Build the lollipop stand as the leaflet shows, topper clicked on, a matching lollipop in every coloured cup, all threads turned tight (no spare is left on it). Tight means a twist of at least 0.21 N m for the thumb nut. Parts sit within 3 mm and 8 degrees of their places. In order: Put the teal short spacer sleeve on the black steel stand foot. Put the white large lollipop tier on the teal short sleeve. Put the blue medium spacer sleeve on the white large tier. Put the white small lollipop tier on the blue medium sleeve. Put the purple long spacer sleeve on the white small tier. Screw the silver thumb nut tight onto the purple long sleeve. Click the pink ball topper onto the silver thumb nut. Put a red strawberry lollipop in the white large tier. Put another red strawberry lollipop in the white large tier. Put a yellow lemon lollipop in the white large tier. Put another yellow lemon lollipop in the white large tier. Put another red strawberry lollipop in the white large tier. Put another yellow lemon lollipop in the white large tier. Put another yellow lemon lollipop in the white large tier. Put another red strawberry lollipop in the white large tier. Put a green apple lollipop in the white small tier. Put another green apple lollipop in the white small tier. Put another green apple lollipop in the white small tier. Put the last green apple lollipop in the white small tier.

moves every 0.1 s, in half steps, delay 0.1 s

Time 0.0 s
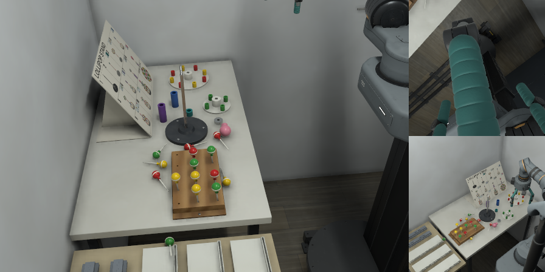C539 R552619532500600499491501600128e610553527

hold
B500495497
B500482488
B500466478
B501455470
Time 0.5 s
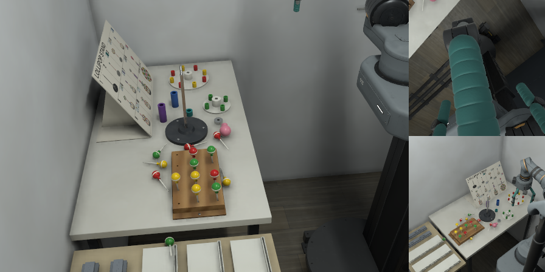C539 R553618537500600500494500600128e610553530

B502451468
B502456471
B502469479
B502486490
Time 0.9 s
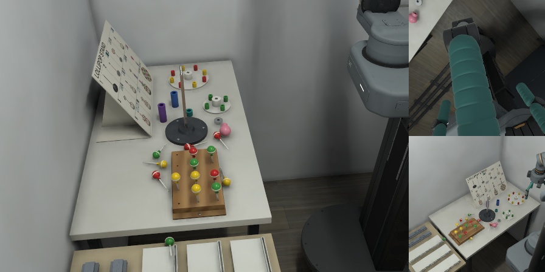C539 R555619566500600499503501600128e612553552

hold
hold
hold
hold
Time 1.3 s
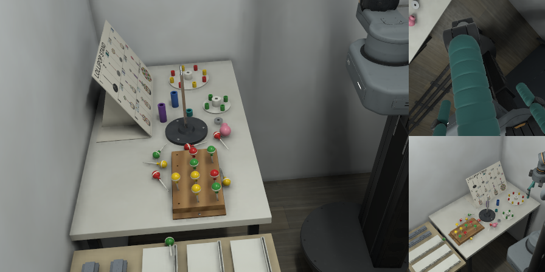C539 R556619567500600499503501600128e613553556

hold
hold
hold
hold
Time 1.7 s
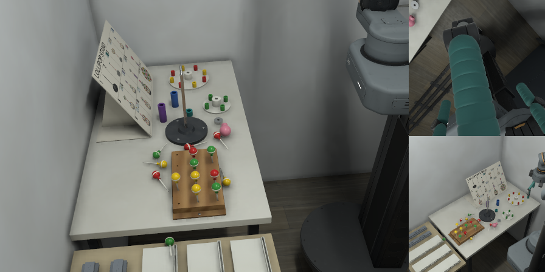C539 R556619568500600499503501600128e613553555

hold
R497502490
R493506473498498501500
R488512449497498502500
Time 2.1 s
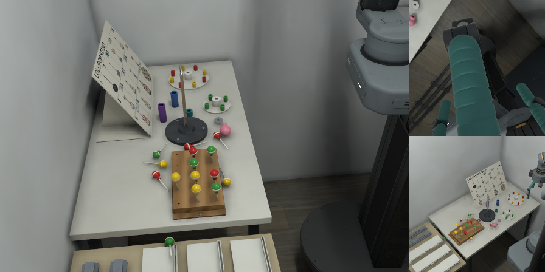C539 R555619565499600499503501600128e613553555

R485516427494498502500
R481520408494496502500
R477522396492494503500
R477524391491496504500
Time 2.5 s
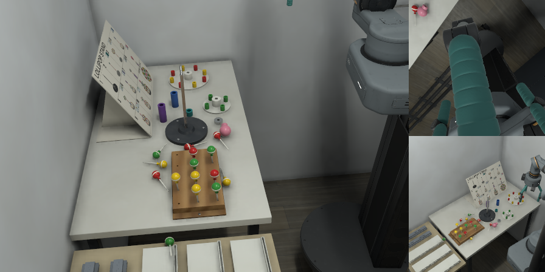C539 R551623547498600495500505600128e611552553

R477524391491496504500
R477522391491496504500
R477524391491496504500
R477524391491494504500
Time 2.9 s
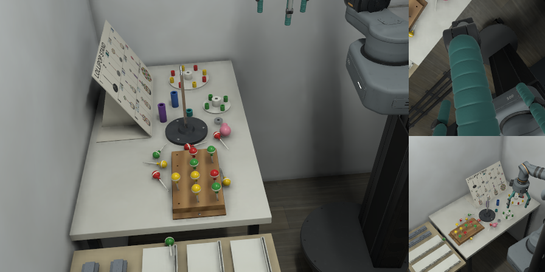C539 R547628527497599490498510600128e607552551

R478524390491494504500
R477522391489496505500
R477522391489496505500
R477522391491496504500
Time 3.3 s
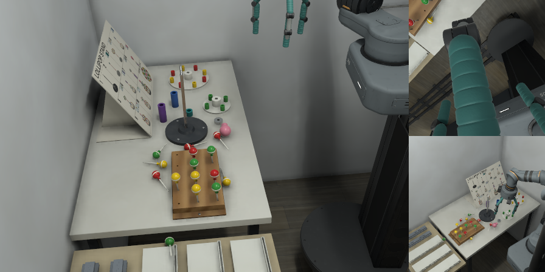C539 R543633504495599485495515599128e598553546

R477522396491496504500e461514456
R479520412492496506500
R486516432493496505500
R489508454493498505500
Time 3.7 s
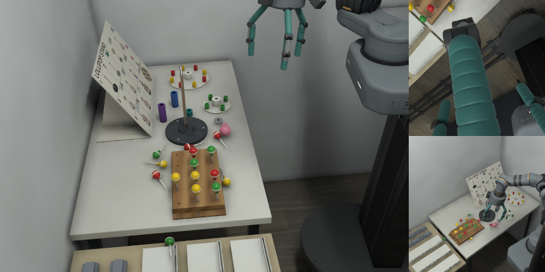C539 R539638483493598481492519598128e589555536

R490506473
R496502488
hold
hold
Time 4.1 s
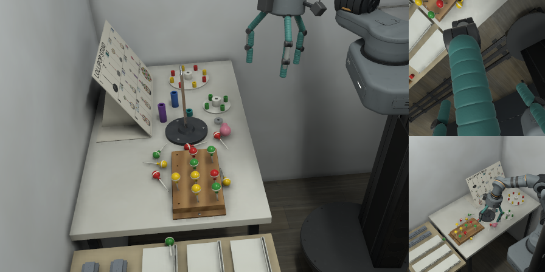C539 R537639478491597479491521597128e586556533

hold
R495504503499502498460
R493508507498508497460
R487514516497518495460
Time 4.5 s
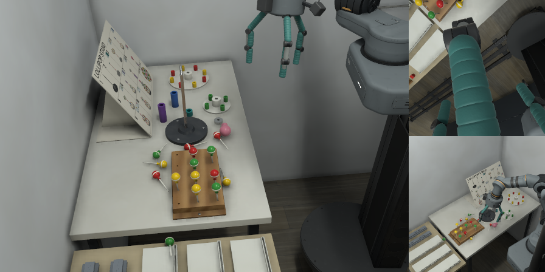C539 R537639478492597478492521597127e586556533

R481520526498526494460
R478526531497532492460
R474530533494536492460
R474532536494536492460
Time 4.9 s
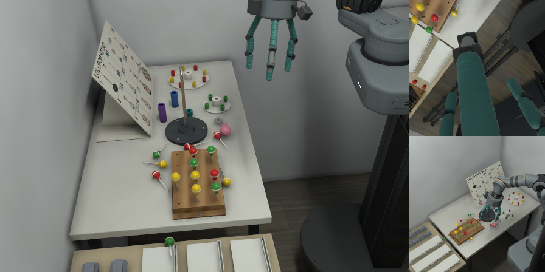C539 R533644484492597477513524596096e584557534

R475532537496536491460
R474532536496538491460
R473530534496538491466
R474530536496536491500
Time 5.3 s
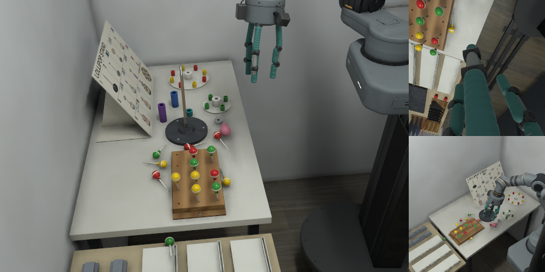C539 R527651491493597476541525588060e581559536

R474530536496536491500
R472532537497538492500
R473532534497538492500
R474532536496538491500
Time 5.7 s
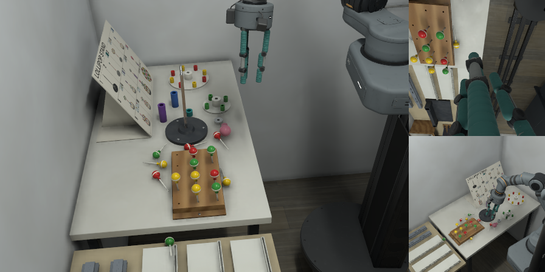C539 R521658499493597475566523572039e576562538

R476530535496536491500
R474530536497536490500e478526511
R473530534497538490500e477526512
R476532535496538491500
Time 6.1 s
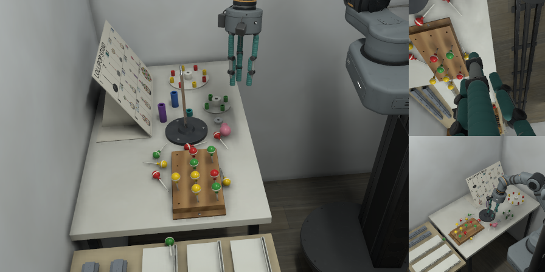C539 R515664506494596474584518550039e571566540

R474532536496536491500
R474532536496538491500
R473530534496538491500
R474532536497536490500
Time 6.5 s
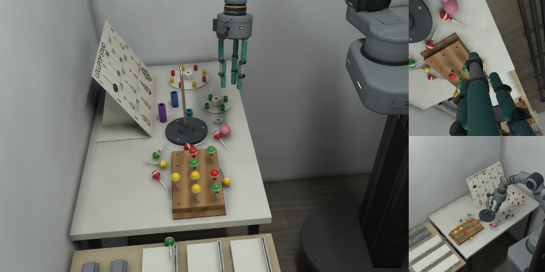C539 R510671514495596473596512524039e565571543

R474532536497536490500
R473532534497538490500
R473530534499538491500
R476530535497536490500
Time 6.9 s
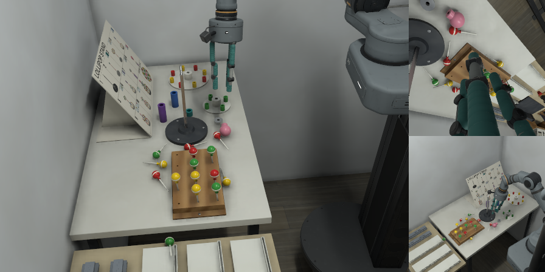C539 R504678521495596472600504496039e558576547

R476530535497536490500
R474532536497538490500
R473532534497538490500
R474532536497538490500
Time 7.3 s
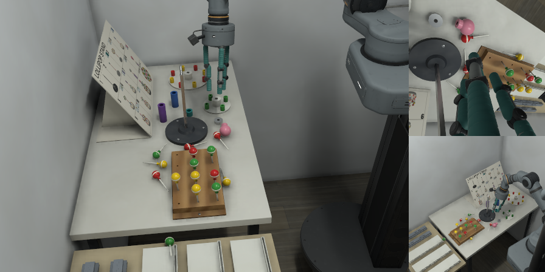C539 R498685529496596471595495469039e552582551

R473532534497536490500
R474530536497536490500
R474530536497536490500
R474532536497538490500e481534521
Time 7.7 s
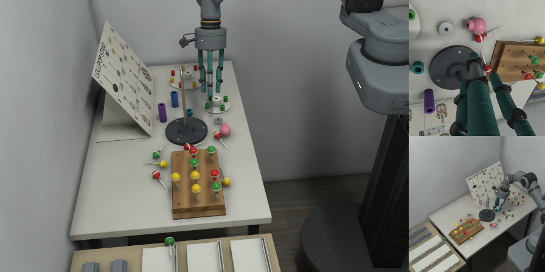C539 R493691536497595470582485445039e545588555

R474532533497538490500e482538520
R474532536497536490500
R474530536499536488500
R473532534499536488500
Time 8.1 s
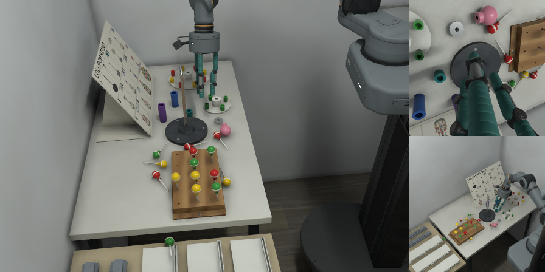C539 R487698544497595468562477425039e540596560

R473532534499536488500
R474532536497538490500
R474530536497538490500
R474530536499536488500
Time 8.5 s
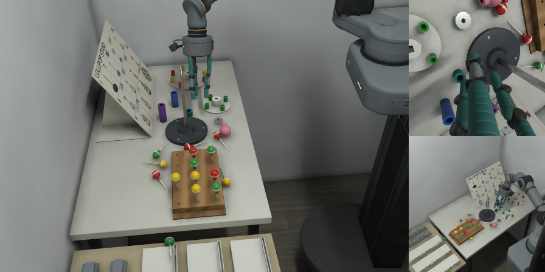C539 R481705551497594467537471412039e534605564

R473532534499536488500
R472532533499536488500
R474530533499534488500
R478524528499530491500
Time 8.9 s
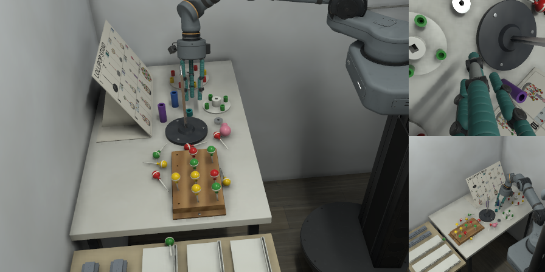C539 R476712559498594467509467406039e528615567

R485520523500524493500
R489514515501516494500
R493510510500510497500
hold
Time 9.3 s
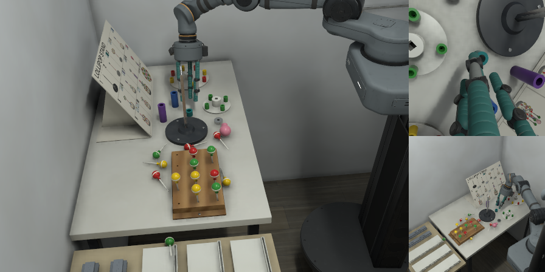C539 R473716563498594466493466406039e526624568

hold
hold
R498504494
R499512488
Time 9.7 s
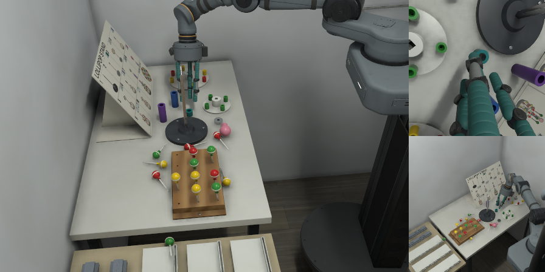C539 R472716563497594466492466406039e525625568

R501522477
R504528470
R502534469
R501538474
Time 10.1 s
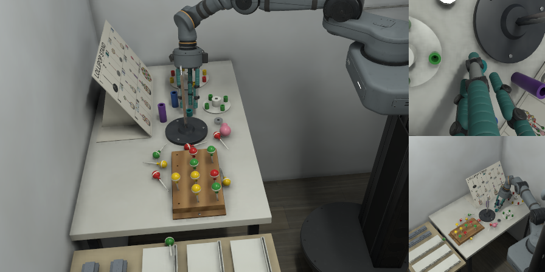C539 R473721558497594466492466406039e525626566

R500534483
R499526488e498522494
R499526488500500500500e501524494
R498528487499500498483
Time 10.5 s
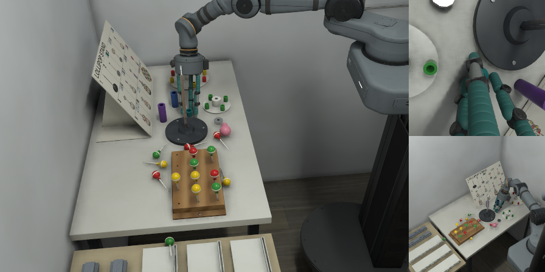C539 R473725557497595468491468406039e524628564

R498528484
R499526481494498499500
hold
hold
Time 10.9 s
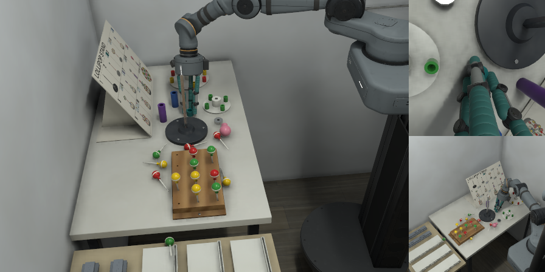C539 R473726557497595470490470405027e524629564

hold
hold
hold
R498518480
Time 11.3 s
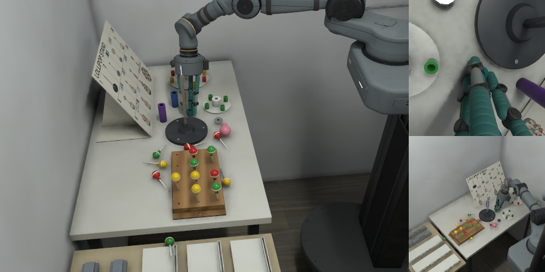C539 R473726557497595470491470405027e524629564

R500508480
R502486479
R510460486
R516424488
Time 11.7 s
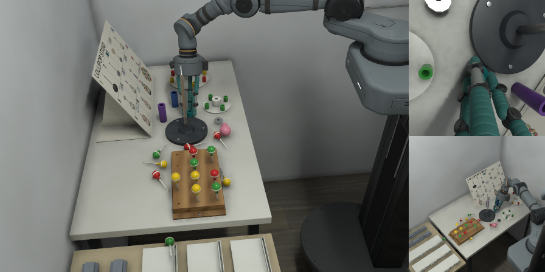C539 R473724554497594467492467406026e525627564

R525402487500498500500
R528396480
R527398479499496498500e531416492
R527398479e536426492
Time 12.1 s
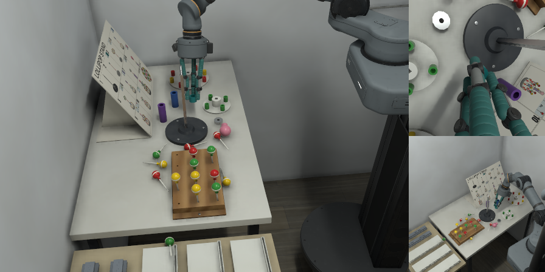C539 R478701550496595468493467406026e532603563

R526396481
R523396481500498497500
R517396478500496497500
R506402474500494497500
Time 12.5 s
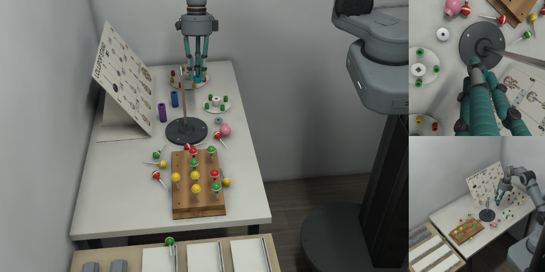C539 R483682547496595468494468406026e538591561

R496408473
R482420468500496497500
R468436466500496497500
R461454466499496498500
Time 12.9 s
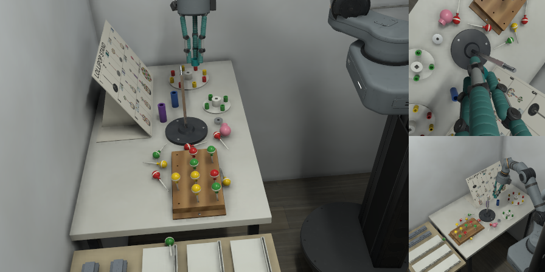C539 R481663541498595468497468405026e540582556

R463468472500496500500
R472482481
R479492488
R489498495
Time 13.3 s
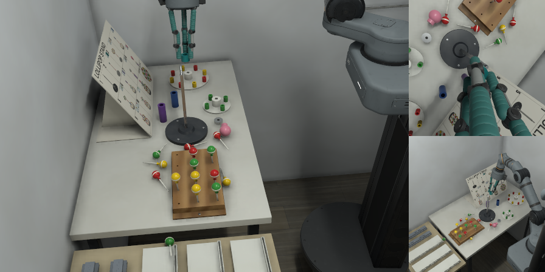C539 R474657535499595468499468405026e533584550

R496500498
hold
hold
R497500495504500502500
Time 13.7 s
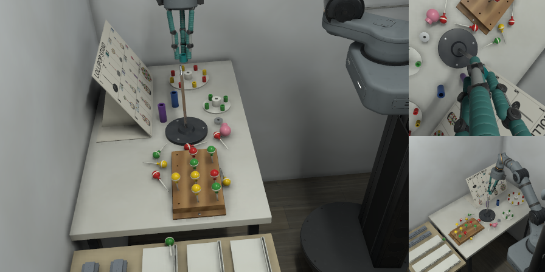C539 R473657535499595468499468405026e532585550

R495502489508498501500
R493502483514498502500
R489502478515500504500
R492502481515500504500
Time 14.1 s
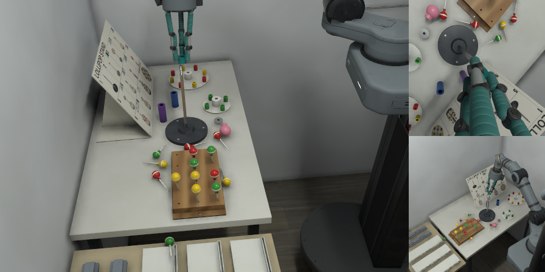C539 R472657532498597475500475403026e532584547

R495502486510500503500
R497506495
R500510500
R501514502
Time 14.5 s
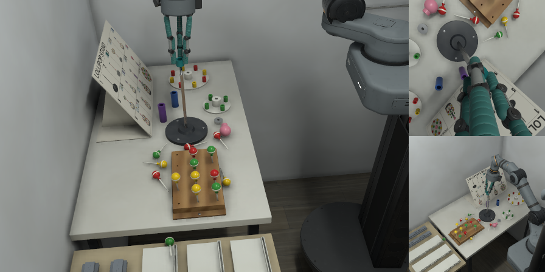C539 R471658530496598481500481402026e533583542

R500514500
R500516500
R500516500e498510504
R500510500e501510504
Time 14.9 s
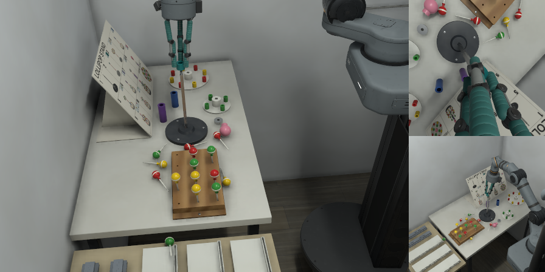C539 R471662530496598480500480402026e532583543

hold
hold
hold
R500518500
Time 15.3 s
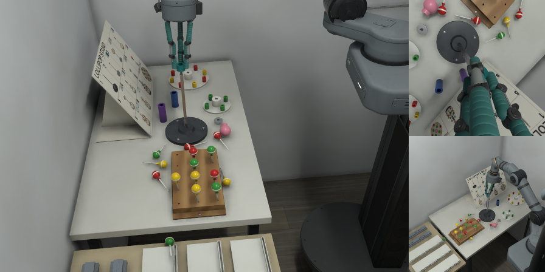C539 R471662530496598480500480402026e533585543

R500540500
R499568498
R499584498
R502588499502500499500
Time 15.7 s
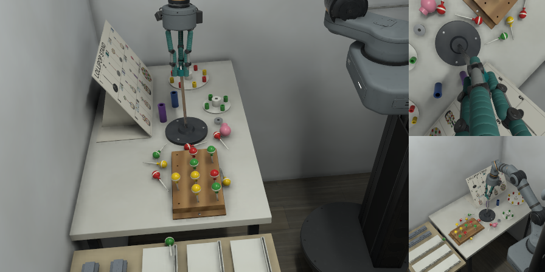C539 R471672530496598480500480402026e532587544

R502566496500500500500
R502532496492500499500
R502510499483500497500
R502504499479500495500
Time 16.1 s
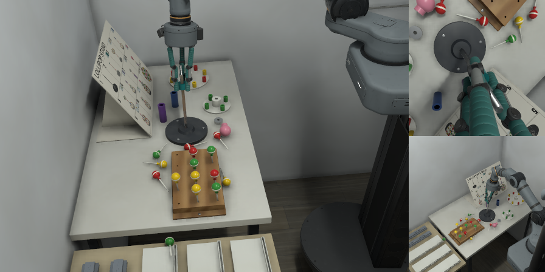C539 R471683530496597477500477403026e530593545

R503504500478500496500
R503504500478500496500
R503504500477500495500
R504506502478500493500
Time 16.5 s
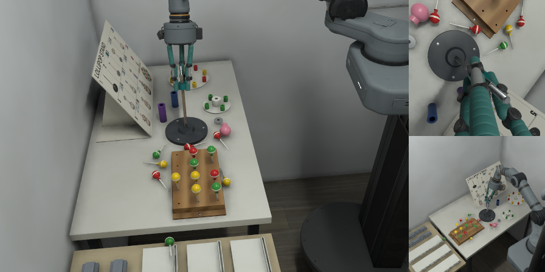C539 R471683530499593462500462407027e528597551

R502506503482500496500
R504504502499500498500
R503504500514500500500
R503504500514500500500
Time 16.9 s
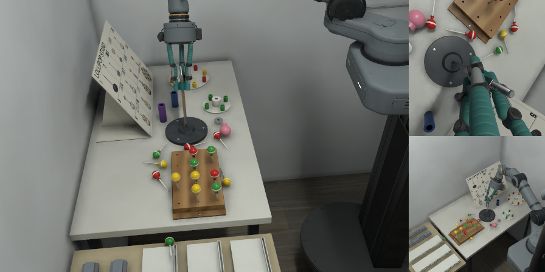C539 R471683530499590457500457410027e527601554

hold
hold
R503520500
R503544500
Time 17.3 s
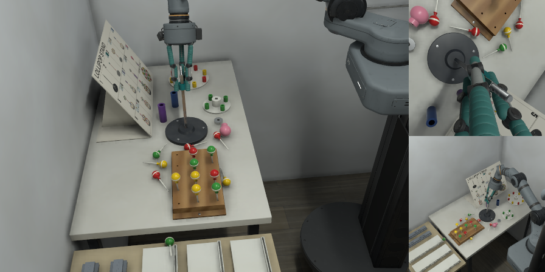C539 R471684530499592461499461408027e527598552

R503580500e489550505
R501608502e485566503
R502622503e488570501
R502618503502502499506e484580502
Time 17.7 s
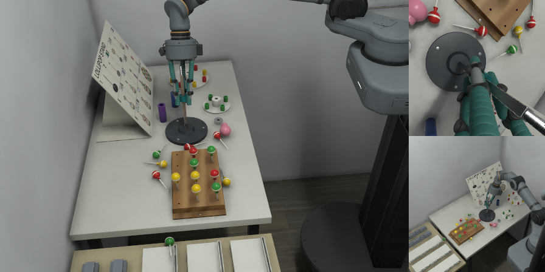C539 R471700530500592460500460408027e525607552

R497500500498500501500
hold
hold
hold
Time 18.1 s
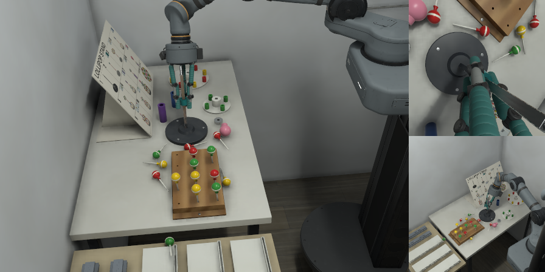C539 R471701530500591459499459409027e524610553

hold
R498504501
R498512501
R498522501
R498528501
R498530501
